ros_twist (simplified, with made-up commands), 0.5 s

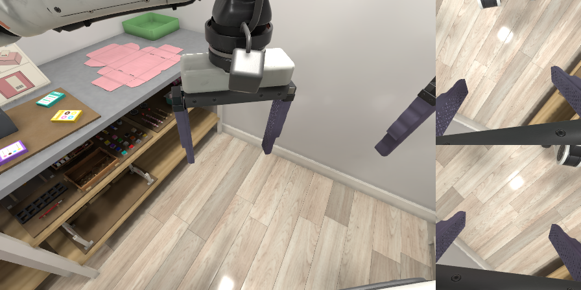R 334 -422 983, 0 0 -100, 0 100 0, 128. L 366 -66 989, 0 0 -100, 0 100 0, 128. Base. Head -9 49. Camera 146 -12 1258, 65 -10 -75, -15 -99 0

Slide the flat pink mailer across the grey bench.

right_twist: {linear: {x: 0.001, y: 0.001, z: 0.000}, angular: {x: 0.00, y: 0.00, z: 0.00}}
right_gripper: {position: 0.128}
left_twist: {linear: {x: 0.000, y: 0.002, z: 0.000}, angular: {x: 0.00, y: 0.00, z: 0.00}}
left_gripper: {position: 0.128}
cmd_vel: {linear: {x: 0.084, y: -0.002}, angular: {z: -0.075}}
head: {pan: 0.00, tilt: 0.00}
